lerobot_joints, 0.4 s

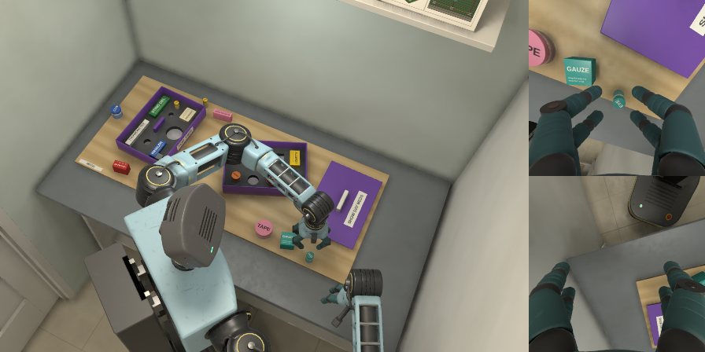R joints 77 68 -70 127 -89 100 130, 380 -239 200, 0 0 -100, -33 95 0, 112, tips 19 -66 131, 19 66 131, -19 66 131, -19 -66 131. L joints 74 20 -84 97 -106 92 45, 434 13 101, 2 0 -100, 85 -52 2, 36, tips 18 26 131, 19 -26 131, -19 -26 131, -19 26 131. Torso joints 700. Base. Camera -50 -452 1555, 28 43 -86, 87 -50 3
{"right_j1.pos": 77.4, "right_j2.pos": 67.7, "right_j3.pos": -69.7, "right_j4.pos": 127.2, "right_j5.pos": -88.7, "right_j6.pos": 99.6, "right_j7.pos": 129.7, "right_grip.pos": 100, "right_thumb_x.pos": 18.6, "right_thumb_y.pos": -65.9, "right_thumb_z.pos": 131.2, "right_index_x.pos": 18.6, "right_index_y.pos": 65.7, "right_index_z.pos": 131.2, "right_middle_x.pos": -18.6, "right_middle_y.pos": 65.7, "right_middle_z.pos": 131.2, "right_ring_x.pos": -18.6, "right_ring_y.pos": -65.7, "right_ring_z.pos": 131.2, "left_j1.pos": 74.2, "left_j2.pos": 19.9, "left_j3.pos": -84.1, "left_j4.pos": 97.1, "left_j5.pos": -105.7, "left_j6.pos": 91.6, "left_j7.pos": 44.5, "left_grip.pos": 32, "left_thumb_x.pos": 18.5, "left_thumb_y.pos": 25.9, "left_thumb_z.pos": 131.2, "left_index_x.pos": 18.6, "left_index_y.pos": -25.9, "left_index_z.pos": 131.2, "left_middle_x.pos": -18.6, "left_middle_y.pos": -26.2, "left_middle_z.pos": 130.9, "left_ring_x.pos": -18.6, "left_ring_y.pos": 26.1, "left_ring_z.pos": 131.3, "t1.pos": 700.1, "forward.pos": 0.0, "left.pos": 0.0, "turn_left.pos": 0.0}

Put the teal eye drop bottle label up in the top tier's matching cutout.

{"right_j1.pos": 77.4, "right_j2.pos": 67.6, "right_j3.pos": -69.7, "right_j4.pos": 127.2, "right_j5.pos": -88.7, "right_j6.pos": 99.6, "right_j7.pos": 129.8, "right_grip.pos": 100, "right_thumb_x.pos": 18.6, "right_thumb_y.pos": -65.8, "right_thumb_z.pos": 131.2, "right_index_x.pos": 18.6, "right_index_y.pos": 65.7, "right_index_z.pos": 131.2, "right_middle_x.pos": -18.6, "right_middle_y.pos": 65.7, "right_middle_z.pos": 131.2, "right_ring_x.pos": -18.6, "right_ring_y.pos": -65.7, "right_ring_z.pos": 131.2, "left_j1.pos": 71.4, "left_j2.pos": 12.2, "left_j3.pos": -87.0, "left_j4.pos": 92.5, "left_j5.pos": -108.4, "left_j6.pos": 89.5, "left_j7.pos": 48.6, "left_grip.pos": 32, "left_thumb_x.pos": 18.5, "left_thumb_y.pos": 25.7, "left_thumb_z.pos": 131.3, "left_index_x.pos": 18.6, "left_index_y.pos": -26.3, "left_index_z.pos": 131.3, "left_middle_x.pos": -18.6, "left_middle_y.pos": -26.5, "left_middle_z.pos": 131.6, "left_ring_x.pos": -18.6, "left_ring_y.pos": 25.6, "left_ring_z.pos": 131.5, "t1.pos": 700.1, "forward.pos": 0.0, "left.pos": 0.0, "turn_left.pos": 0.0}
